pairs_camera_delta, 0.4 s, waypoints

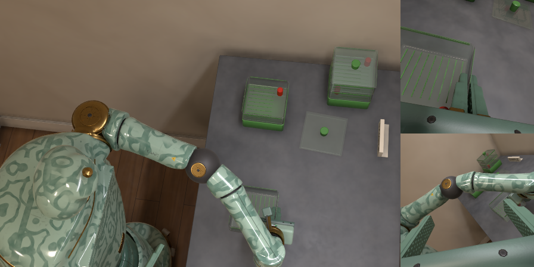R -47 306 1475, 42 -72 56, 81 57 12, 110. L 219 227 1814, 19 -43 88, 98 12 -15, 3. Base. Camera 1801, -8 -41 -91

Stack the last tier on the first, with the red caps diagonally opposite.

R: position x=+0 y=+0 z=+0 | L: position x=+14 y=-40 z=-46 rotation rx=+0.4 ry=+1.9 rz=+4.2 grip=-3
